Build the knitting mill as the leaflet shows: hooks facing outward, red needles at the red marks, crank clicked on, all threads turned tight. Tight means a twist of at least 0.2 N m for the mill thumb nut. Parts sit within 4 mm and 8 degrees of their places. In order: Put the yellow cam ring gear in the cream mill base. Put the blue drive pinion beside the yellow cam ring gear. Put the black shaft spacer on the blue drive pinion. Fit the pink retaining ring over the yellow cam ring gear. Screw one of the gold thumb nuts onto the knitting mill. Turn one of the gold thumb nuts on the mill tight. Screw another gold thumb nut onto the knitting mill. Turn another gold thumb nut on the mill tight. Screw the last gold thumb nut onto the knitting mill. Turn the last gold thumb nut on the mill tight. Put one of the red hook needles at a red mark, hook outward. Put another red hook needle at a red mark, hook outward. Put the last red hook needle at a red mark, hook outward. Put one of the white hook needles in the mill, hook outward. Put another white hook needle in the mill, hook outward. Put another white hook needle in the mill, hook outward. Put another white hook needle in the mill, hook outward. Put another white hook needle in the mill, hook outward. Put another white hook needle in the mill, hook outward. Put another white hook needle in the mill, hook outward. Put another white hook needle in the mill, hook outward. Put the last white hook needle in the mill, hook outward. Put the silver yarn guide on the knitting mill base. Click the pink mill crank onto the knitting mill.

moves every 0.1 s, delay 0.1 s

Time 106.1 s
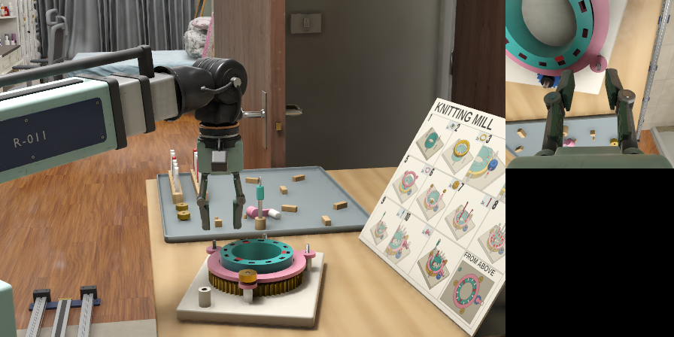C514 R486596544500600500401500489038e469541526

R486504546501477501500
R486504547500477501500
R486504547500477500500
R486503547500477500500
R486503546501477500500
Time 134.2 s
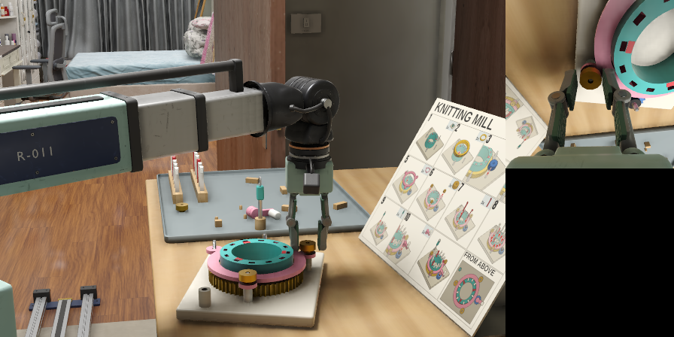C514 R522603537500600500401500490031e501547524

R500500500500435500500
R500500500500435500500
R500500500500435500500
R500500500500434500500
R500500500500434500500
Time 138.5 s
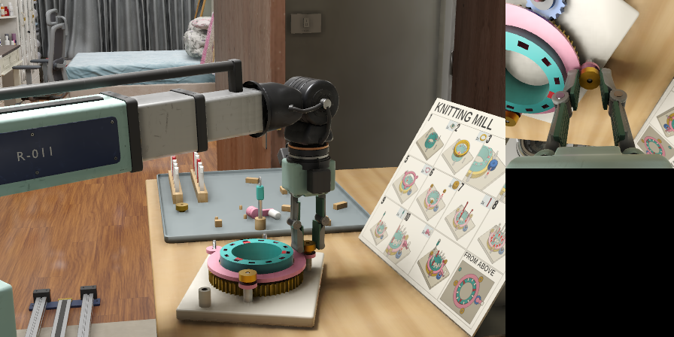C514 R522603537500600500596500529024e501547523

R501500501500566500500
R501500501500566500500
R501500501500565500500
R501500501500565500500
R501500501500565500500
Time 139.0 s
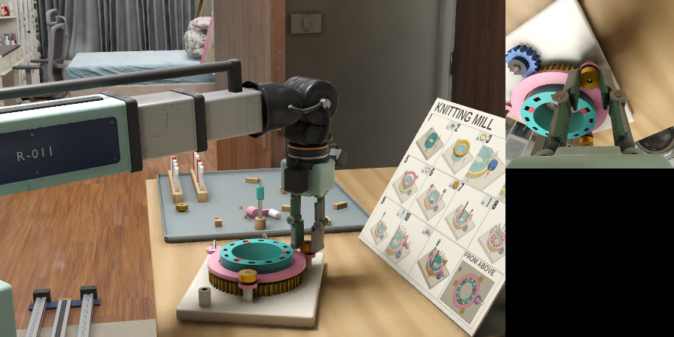C514 R522603537500600500577500436024e501547523

R502500501500566500500
R502500501500566500500
R502500501500565500500
R502500500500565500500
R502500500500565500500
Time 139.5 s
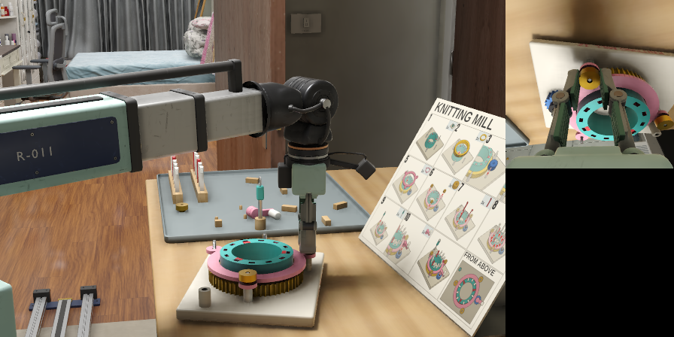C514 R522603537500600500490500401024e501547524

R502500500500566500500
R502500500500566500500
R502500500500566500500
R502500500500565500500
R501500499500565500500
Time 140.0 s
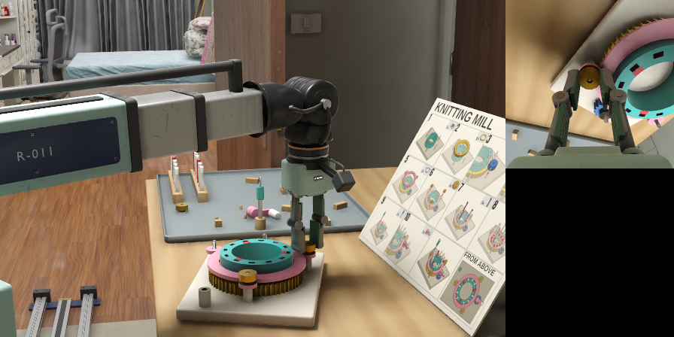C514 R522603537500600500411500454024e501547524

R501500499500565500500
R501500499500566500500
R501500499500566500500
R501500499500562500500
R501500499500544501500
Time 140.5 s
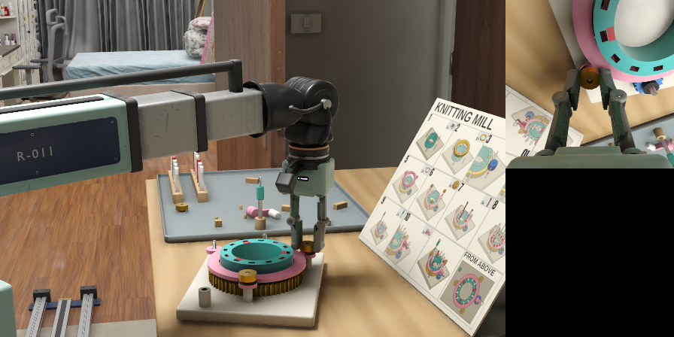C514 R522603537500600500412500548024e501547523

R500500499500523500510
R500500500500508500507
hold
R500500500
R500500500500496500500
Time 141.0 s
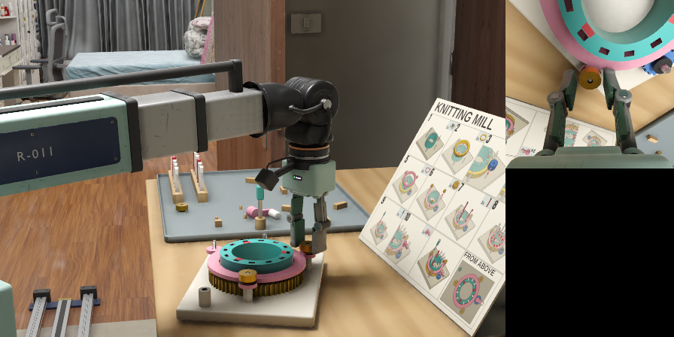C514 R522603537500600500430500571031e501547523

R500500500500478500500
R500500500500457500500
R500500500500442500500
R500500500500436500500
R500500500500435500500
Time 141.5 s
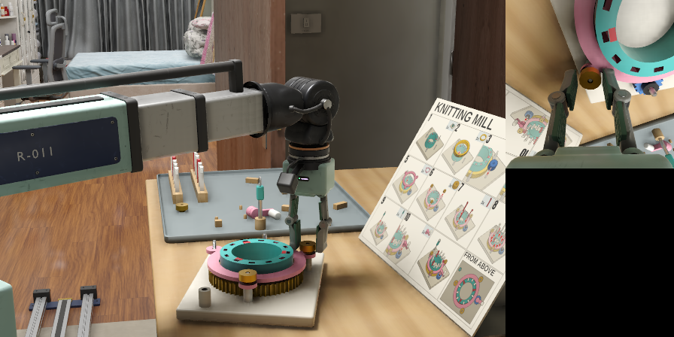C514 R522603537500600500404500528031e501547523

R500500500500435500500
R500500500500435500500
R500500500500435500500
R500500500500435500500
R500500500500434500500
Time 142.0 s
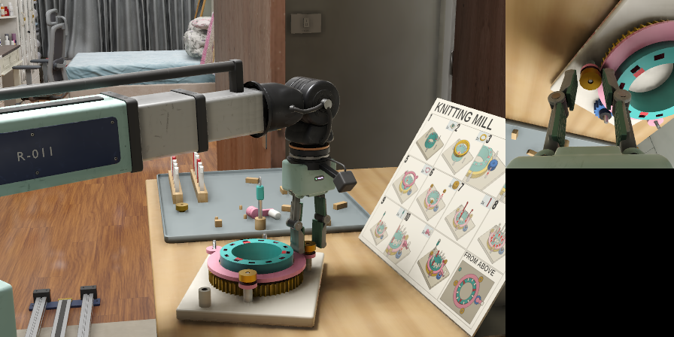C514 R522603537500600500423500436031e501547523

R500500500500434500500
R500500500500435500500
R500500500500435500500
R500500500500435500500
R500500500500434500500
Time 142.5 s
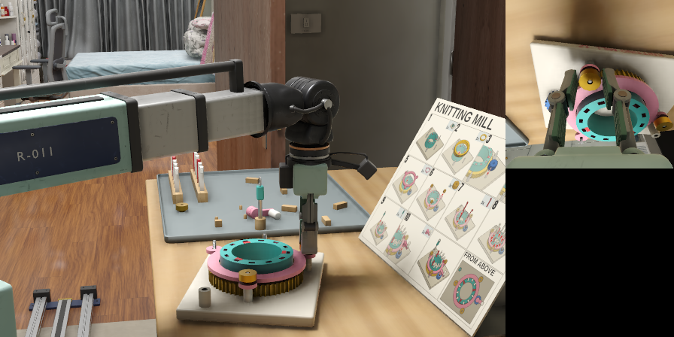C514 R522603537500600500510500401031e501547524

R500500500500435500500
R500500500500435500500
R500500500500435500500
R500500500500434500500
R500500500500434500500
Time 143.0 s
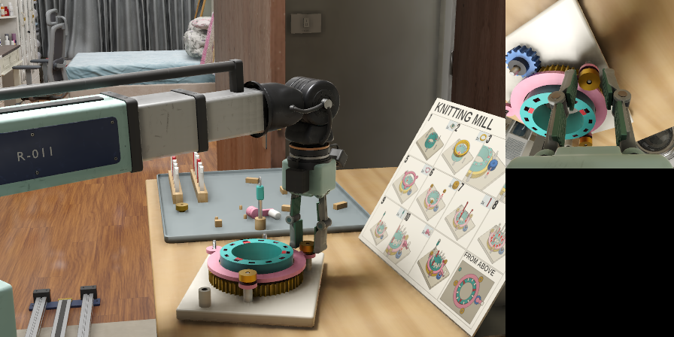C514 R522603537500600500588500453031e501547524

R500500500500435500500
R500500500500435500500
R500500500501435500500
R500500500501435500500
R500500500501435500500
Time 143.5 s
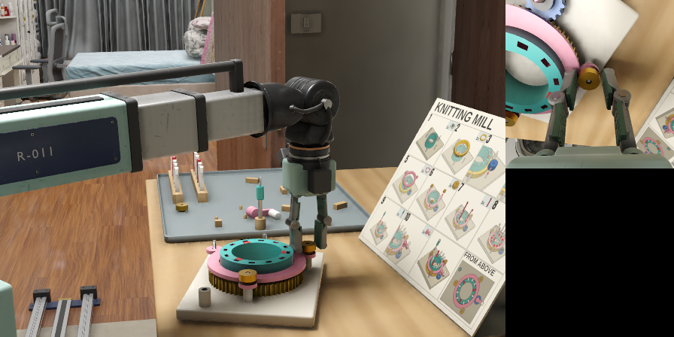C514 R522603537500600500588500547031e501547524

R500500500500434499500
R500500500500434499500
R500500500500438499500
R500500500500457500500
R500500500500477500500
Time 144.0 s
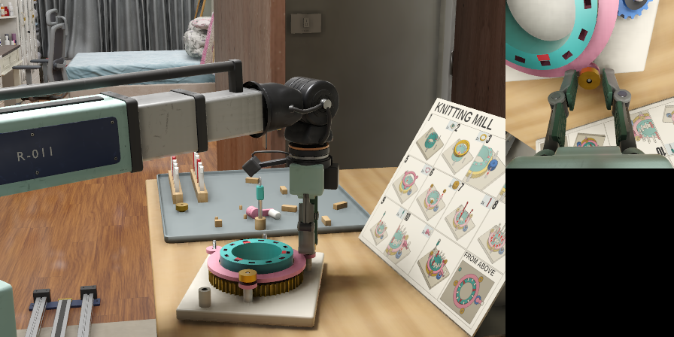C514 R522603537500600500512500599031e501547523

hold
hold
hold
R500500500500501500469
hold
hold
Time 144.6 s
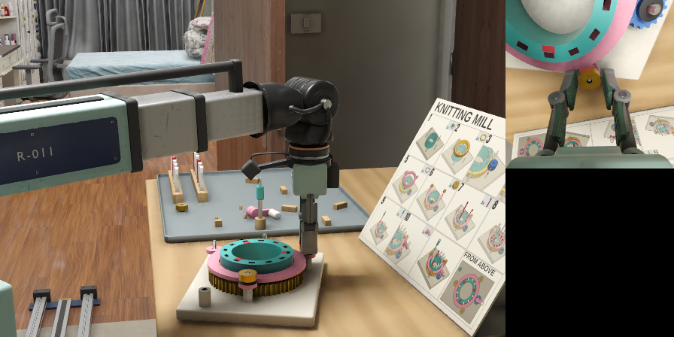C514 R522603537500600500500500600031e501547523

hold
hold
hold
R500500500500522500500
R500500500500544500500
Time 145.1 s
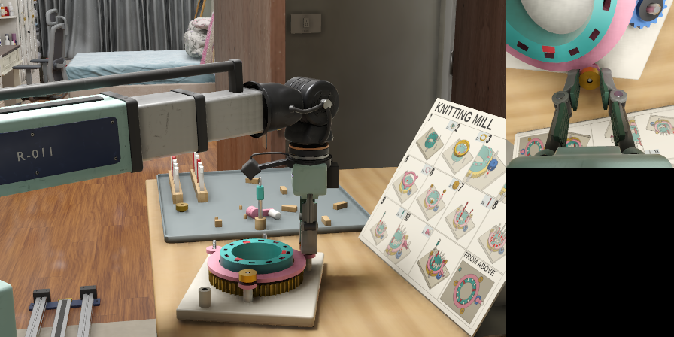C514 R522603537500600500502500600024e501547523

R500500500500560500500
R500500500500565500500
R500500501500566500500
R500500501500567500500
R500500501500567500500
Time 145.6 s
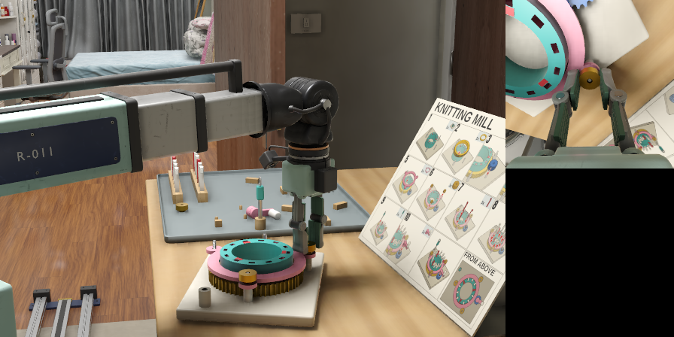C514 R522603537500600500579500562024e501547523

R501500501500567500500
R501500501500566500500
R501500501500566500500
R501500501500567500500
R501500501500567500500
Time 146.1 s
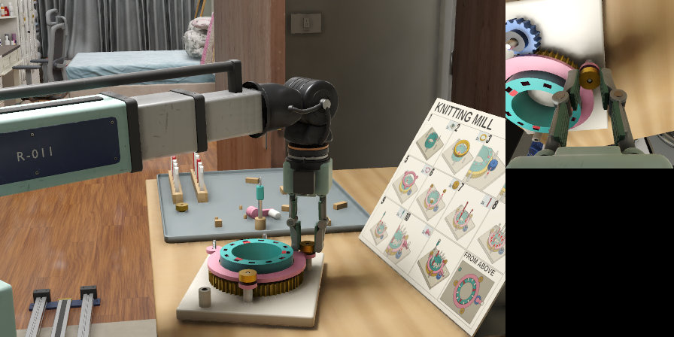C514 R522603537500600500595500467024e501547523

R501500501500567500500
R501500501500567500500
R502500501500567500500
R502500501500566500500
R502500501500566500500
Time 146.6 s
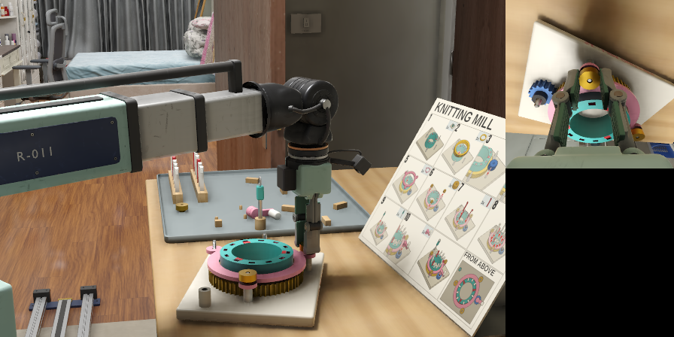C514 R522603537500600500523500403024e501547524

R502500500500567500500
R502500500500567500500
R502500500500567500500
R502500500500567500500
R502500500500564500500
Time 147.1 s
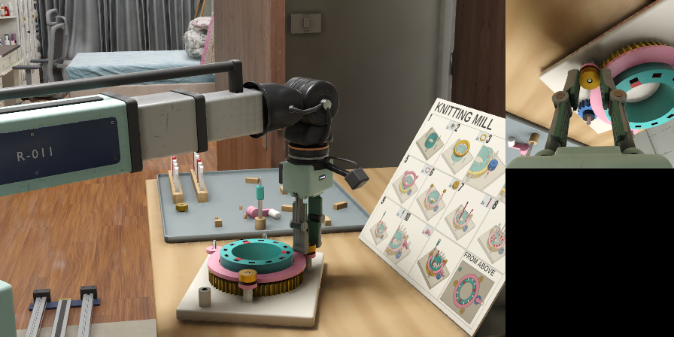C514 R522603537499600500431500428024e501547524

R501500500500553500500
R501500500500539500500
R501500499500530500500
R501500499500526500500
R501500499500526500500
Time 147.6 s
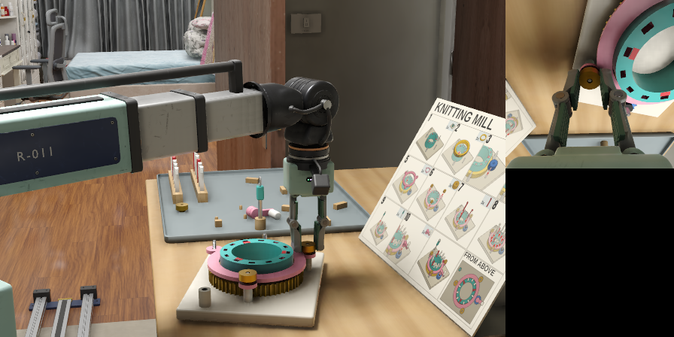C514 R522603537500600500401500488024e501547523

R501500499500524500500
R501500499500517500500
hold
hold
hold
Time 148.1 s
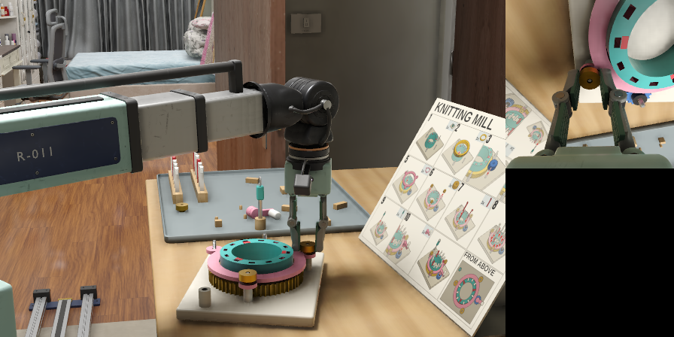C514 R522603537500600501401500513024e501547523

hold
R501500499500501500510
R501500499500501500507
hold
hold
R499494501
